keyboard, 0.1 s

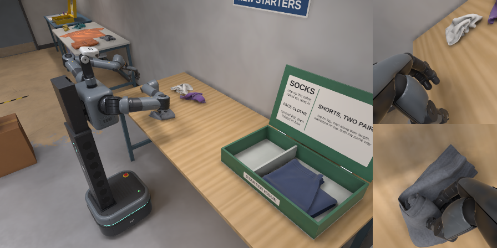R -226 1032 1708, 70 57 -42, -50 82 27, 5, tips 19 40 122, 25 62 125, 6 60 125, -13 55 121. L -495 892 2030, 0 100 0, -74 0 -68, 47, tips 16 -15 124, 26 -78 125, 6 -78 124, -15 -78 121. Base. Camera 1076, -3 56 83, 100 6 0

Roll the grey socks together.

R> a2 s2 x5
